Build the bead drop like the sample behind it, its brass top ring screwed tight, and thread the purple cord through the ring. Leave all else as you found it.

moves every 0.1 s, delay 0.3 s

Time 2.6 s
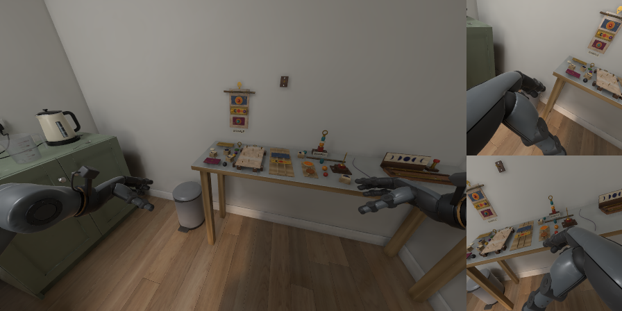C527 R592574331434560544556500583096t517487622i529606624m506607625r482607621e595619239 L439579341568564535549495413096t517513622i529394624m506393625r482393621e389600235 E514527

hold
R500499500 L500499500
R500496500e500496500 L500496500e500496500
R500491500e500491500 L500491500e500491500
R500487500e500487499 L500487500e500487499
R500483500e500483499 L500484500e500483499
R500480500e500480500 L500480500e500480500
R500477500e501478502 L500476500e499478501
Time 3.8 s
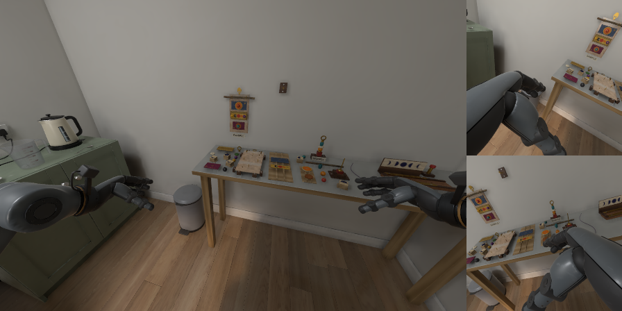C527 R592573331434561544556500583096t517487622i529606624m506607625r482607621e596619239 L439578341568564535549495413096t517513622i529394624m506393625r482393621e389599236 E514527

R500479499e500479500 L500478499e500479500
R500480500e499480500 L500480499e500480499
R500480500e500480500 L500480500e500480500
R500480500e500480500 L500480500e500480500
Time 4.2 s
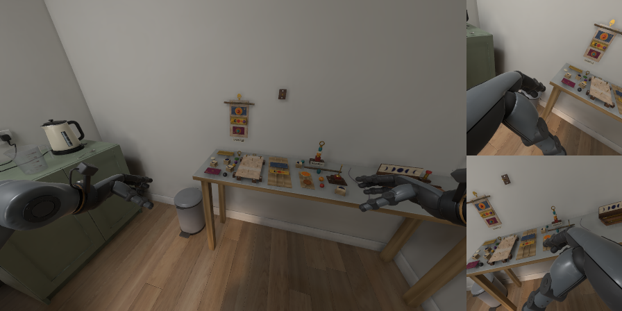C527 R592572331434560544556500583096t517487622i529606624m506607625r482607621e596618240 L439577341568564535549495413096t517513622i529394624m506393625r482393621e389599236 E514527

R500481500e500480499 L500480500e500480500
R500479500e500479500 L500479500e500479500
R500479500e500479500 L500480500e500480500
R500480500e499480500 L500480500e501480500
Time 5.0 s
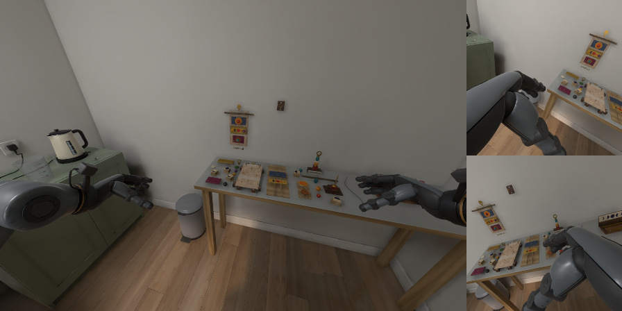C527 R592572331434561544556500583096t517487622i529606624m506607625r482607621e596618240 L439577341568564535549495413096t517513622i529394624m506393625r482393621e389599236 E514527

R500480500e500479499 L500479500e500479499
R500479500e500479500 L500479500e500479500
R500479500e500479500 L500479500e500479500
R500478500e500479500 L500478500e500479500
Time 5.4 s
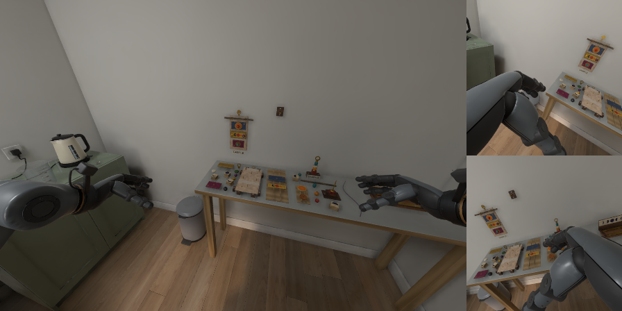C527 R592572331434560544556500583096t517487622i529606624m506607625r482607621e596618240 L439577341568564535549495413096t517513622i529394624m506393625r482393621e389599236 E514527

R500479499e500479500 L500479500e500479499
R500479499e500479500 L500480500e500479499
R500479500e500479500 L500479500e500479500
R500479500e500479500 L500479499e500480500
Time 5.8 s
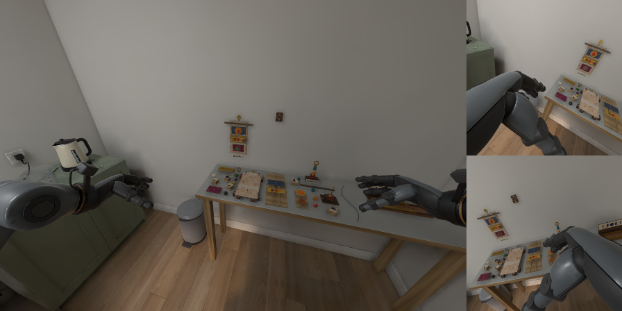C527 R592572331434560544556500583096t517487622i529606624m506607625r482607621e596618240 L439577341568564535549495413096t517513622i529394624m506393625r482393621e389599236 E514527

R501480500e500480500 L500480500e500480500
R501481500e499481499 L500481500e500481499
R500484500e498482497 L500483500e501481498
R500487500e497484496 L500487500e502484496
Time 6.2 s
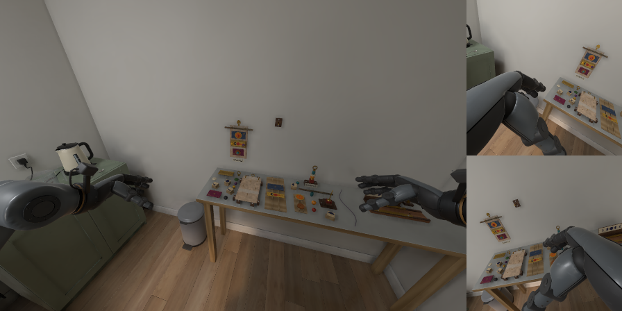C527 R592572331434560544556500583096t517487622i529606624m506607625r482607621e596618240 L439577341568564535549495413096t517513622i529394624m506393625r482393621e389599236 E514527

R500491500e498489497 L500492500e502490497
L500496499
L500498500
R500499500
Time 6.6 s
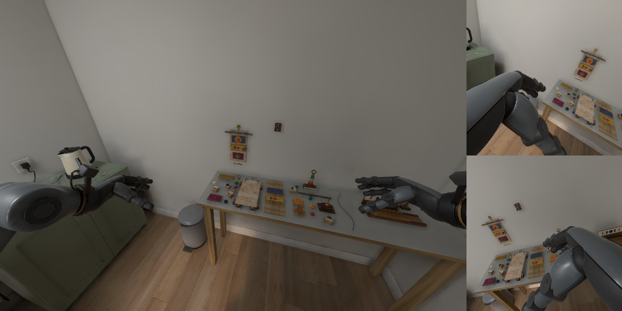C527 R592573331434561544556501583096t517487622i529606624m506607625r482607621e595619239 L439579341568564535549495413096t517513622i529394624m506393625r482393621e389599235 E514527

hold
hold
hold
L501499500500500499500
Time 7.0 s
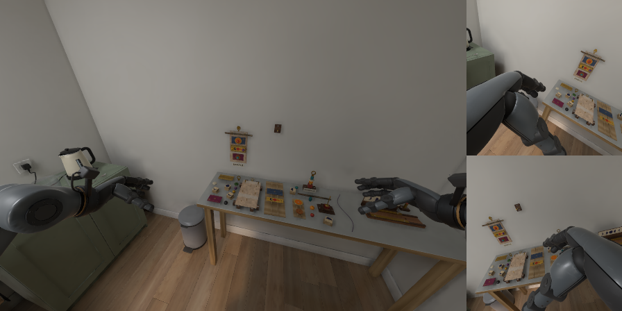C527 R592574331434560544556501583096t517487622i529606623m506607625r482607621e595619239 L439579341568564535549495413096t517513622i529394624m506393625r482393621e390600235 E514527

L503499500500500497500
L507497501500499494500e500501500
L511495502500499489500e500500500
L515493502500499484500e501501500
L518491502499499480500e502503501
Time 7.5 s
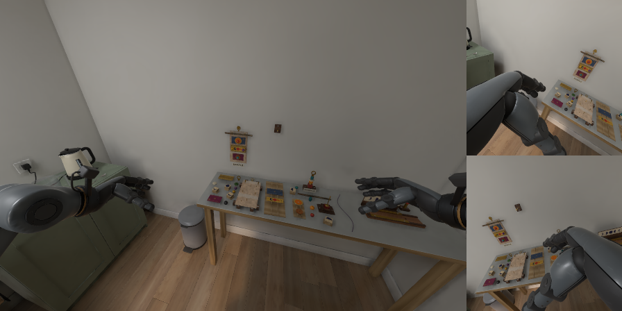C527 R592574331434560544556500583096t517487622i529606624m506607625r482607621e595619239 L440579341570563535549494413096t517513622i529394624m506393625r482393621e390600235 E514527

L520488502498499476500e503504501
L522485502496498471500e504505501
L523482502495498466500e504505501
L522480502493498462500e504506501
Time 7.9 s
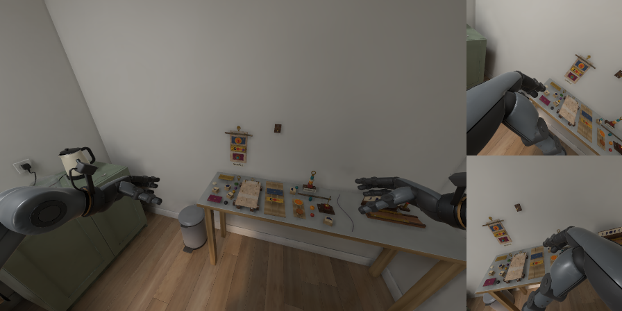C527 R592573331434560544556500583096t517487622i529606624m506607625r482607621e595619239 L446575342581547536548483414096t517513622i529394624m506393625r482393621e390600235 E514527

L519479503491498459500e504507502
L516477503488498455500e505507502
L512477504485499451500e506507501
L507478505482500448500e507508501
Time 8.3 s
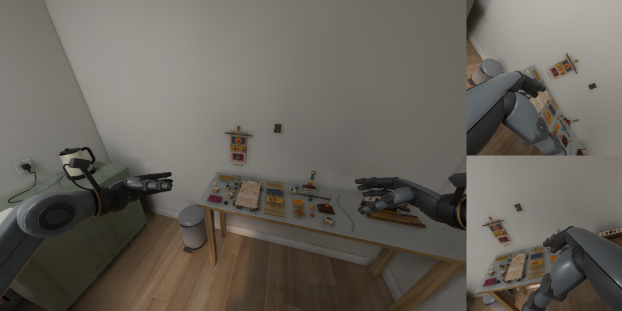C527 R592574331434560544556500583096t517487622i529606624m506607625r482607621e595619239 L456567343593506536535455418096t517513622i529394623m506393625r482393621e391603236 E514527

L501481507479501446500e507508502
L497485509476502443500e507508502
L493492512474503442500e507508502
L489499515472504440500e508509502
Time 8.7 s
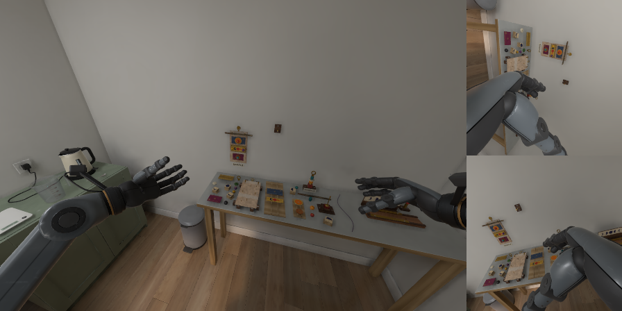C527 R592574331434561544556500583096t517487622i529606624m506607625r482607621e595619239 L461556345577452543493427432096t517513622i529394623m506393625r482393621e394606237 E514527

L487507517470505439500
L487516517469505438500
L489525517469505438500
L491532517470505438500e511511501
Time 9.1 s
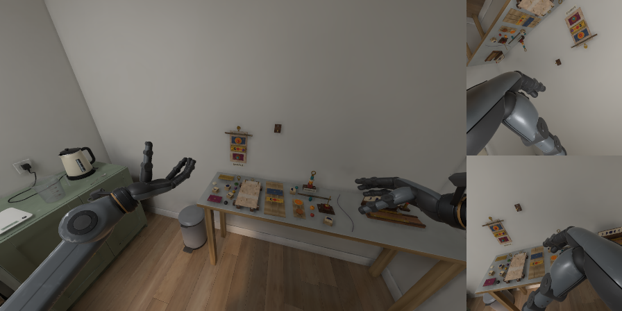C527 R592574331434561544556500583096t517487622i529606624m506607625r482607621e595619239 L456551351523429566429441461096t517513622i529394623m506393625r482393621e397609238 E514527

L494538515470504439500e510510501
L498543513470502440500e508508500
L502548510471501441500e508507501
L506549506472499443500e508506500
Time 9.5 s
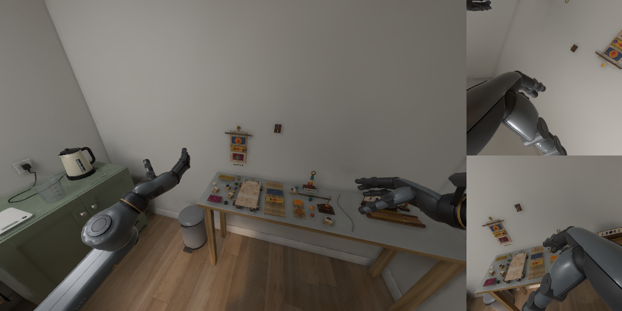C527 R592574331434560544556500583096t517487622i529606624m506607625r482607621e595619239 L450563360477469592403512479096t517513622i529394623m506393625r482393621e400613238 E514527

L509550502473497446500e507506500
L512549499474494450500e507506500
L513548496476492453500e507506500
L514544494478490457500e507505500
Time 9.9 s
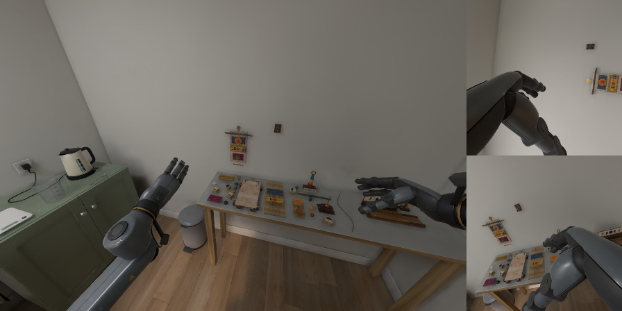C527 R592574331434561544556500583096t517487622i529606623m506607625r482607621e595619239 L451585364479534592443572460096t517513622i529394623m506393625r482393621e404616238 E514527

L512542492479488461500e507505500
L510537491481487466500e507505500
L509533490483487470500e507505499
L508527490486487474500e507504499
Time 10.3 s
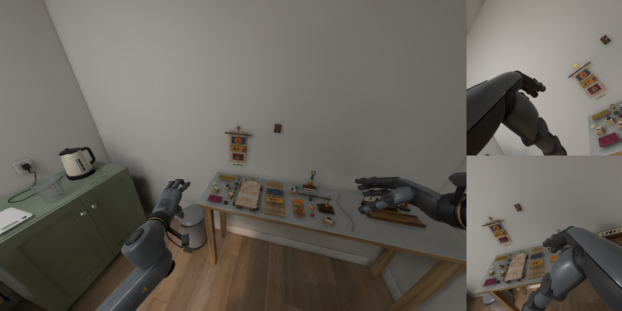C527 R592574331434561544556500583096t517487622i529606624m506607625r482607621e595619239 L457608361507570571504571430096t517513622i529394623m506393625r482393621e408619238 E514527

L506524490488487478500e506504499
L504521491489488482500e505503499
L504517492491490486500e505503500
L503513494493491489500e504502500
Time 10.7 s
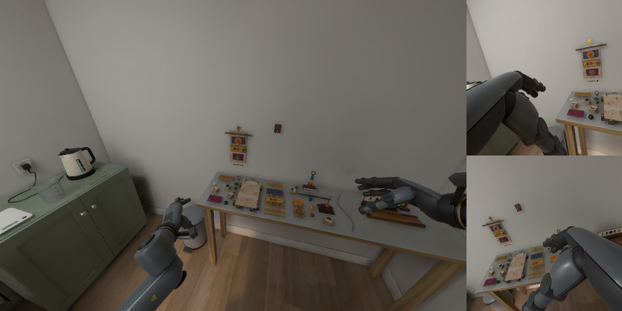C527 R592574331434560544556500583096t517487622i529606624m506607625r482607621e595619239 L462623357529578556546540421096t517513622i529394623m506393625r482393621e411621238 E514527

L502511495495493491500e503502500
L502507496497495494500e502501500
hold
hold
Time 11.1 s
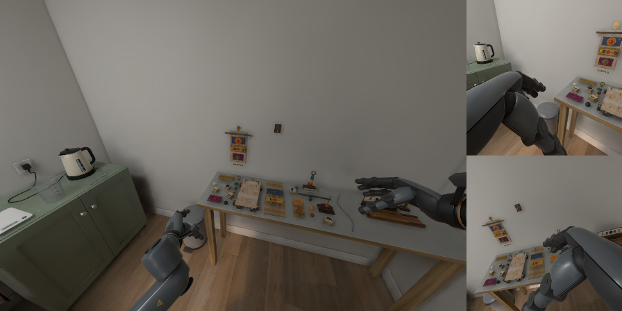C527 R592574331434560544556500583096t517487622i529606624m506607625r482607621e595619239 L464631353538577551565517426096t517513622i529394623m506393625r482393621e413622237 E514527

L500500500499500500500
hold
hold
B501500499
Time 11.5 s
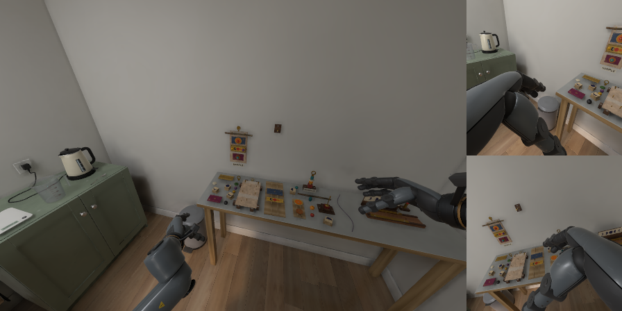C527 R592574331434560544556500583096t517487622i529606624m506607625r482607621e595619239 L464632352539576551570512429096t517513622i529394623m506393625r482393621e414623237 E514527

B508500494
B520500486
B533499477
B544499469
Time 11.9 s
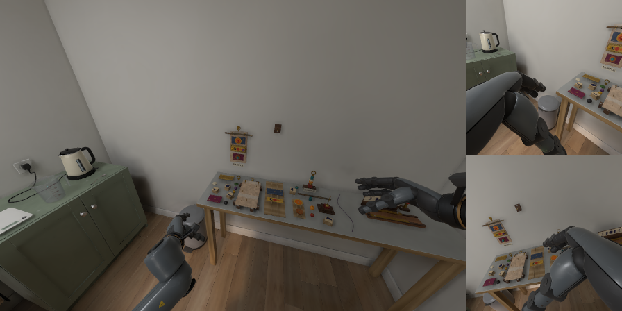C527 R592574331434560544556500583096t517487622i529606624m506607625r482607621e595619239 L464632352539577551570511429096t517513622i529394623m506393625r482393621e414623237 E514527

B553498464
B560498461
R501500500 L501500501 B563498458
L501500500 B565497457
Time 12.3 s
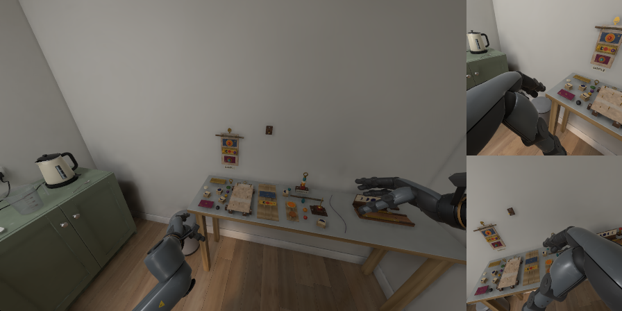C527 R592573331434561545556500583096t517487622i529606624m506607625r482607621e596619240 L464632352540576551570511429096t517513622i529394623m506393625r482393621e415623238 E514527

B563497457
B559498461
B553498467
B544499471
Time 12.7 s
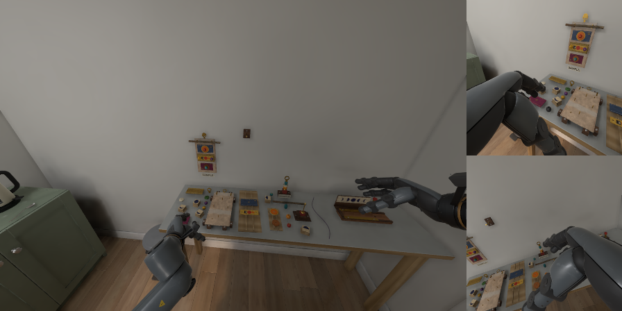C527 R592573331434561544556500583096t517487622i529606624m506607625r482607621e595619239 L464632352540577550570511429096t517513622i529394623m506393625r482393621e414623237 E514527

B533499478
B521499487
R498498496 L498498496 B510500494
B509500498
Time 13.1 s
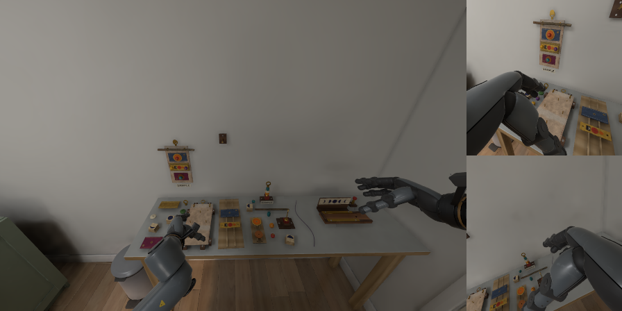C527 R592574331434561544556501583096t517487622i529606623m506607625r482607621e595619238 L464633352539577550570511429096t517513622i529394623m506393625r482393621e414623236 E514527

B518500496
B532499491
B545499487
B555499486
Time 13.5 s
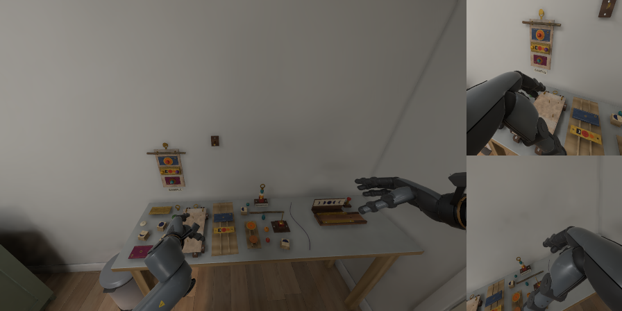C527 R592573331434560544556500583096t517487622i529606623m506607625r482607621e595619239 L464632352539577551570511429096t517513622i529394623m506393625r482393621e414623238 E514527

B560499486
B561499484
B560499484
B555499486
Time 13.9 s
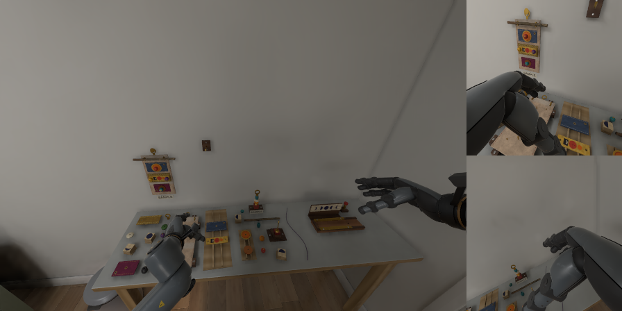C527 R592574331434560544556500583096t517487622i529606623m506607625r482607621e595619239 L464632352539577551570511429096t517513622i529394623m506393625r482393621e414623237 E514527

B547499488
B536499491
B524500495
hold
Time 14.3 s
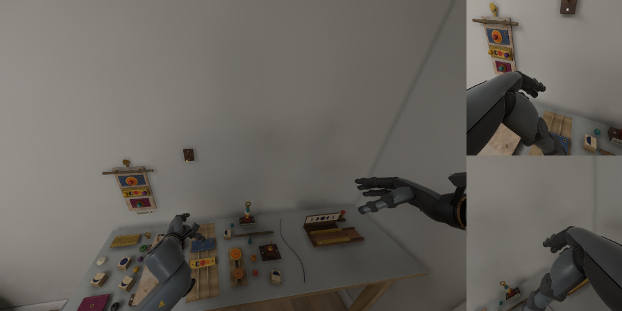C527 R592574331434561544556500583096t517487622i529606623m506607625r482607621e595619239 L464632352539577550570511429096t517513622i529394623m506393625r482393621e414623237 E514527

hold
hold
hold
hold
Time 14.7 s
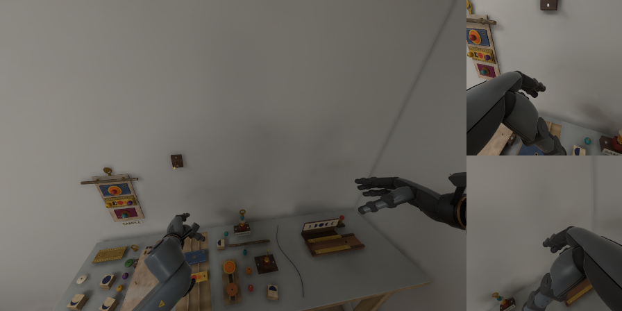C527 R592574331434561544556501583096t517487622i529606623m506607625r482607621e595619237 L464633351539577550570511429096t517513622i529394623m506393625r482393621e414623236 E514527

hold
hold
hold
hold
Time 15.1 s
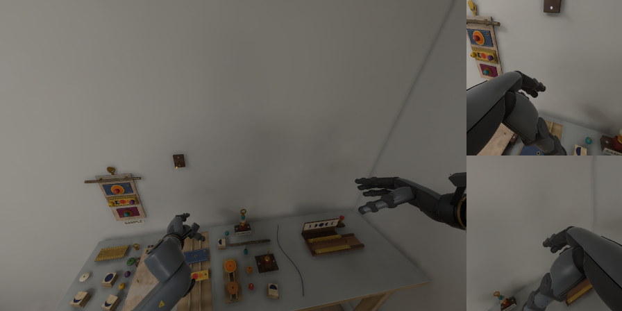C527 R592573331434560544556500583096t517487622i529606623m506607625r482607621e595619239 L464632352539577551570511429096t517513622i529394623m506393625r482393621e414623238 E514527

hold
E499502
E489519
E472547
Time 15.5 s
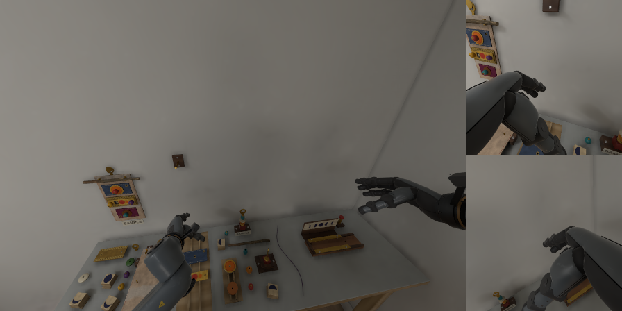C527 R592573331434560544556500583096t517487622i529606623m506607625r482607621e595619239 L464632352539577551570511429096t517513622i529394623m506393625r482393621e414623238 E514527

E456573
E450583
E458569
hold
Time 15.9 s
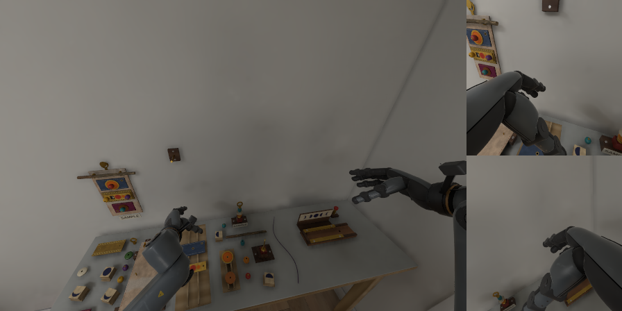C531 R588572335432560542552500585096t517487622i529606623m506607625r482607621e595618243 L459631351537577552572511432096t517513622i529394623m506393625r482393621e414621234 E511531

hold
hold
hold
hold
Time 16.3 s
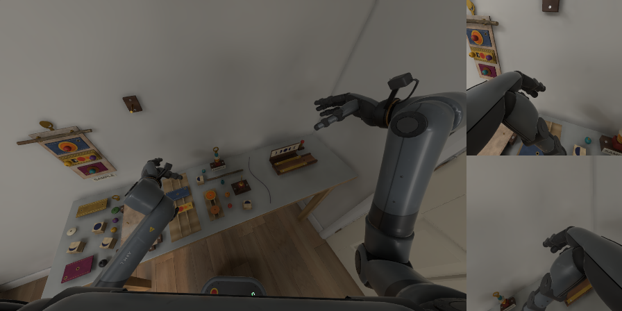C548 R567565352426560529536500593096t517487622i529606623m506607625r482607621e590611262 L437624344527577558584511446096t517513622i529394623m506393625r482393621e414615221 E501549

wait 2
Rm500499500
Rm500488501r501494501
Rm500457489r503467498
Ri500499500m500442465r505439475
Rm500455456r504445454
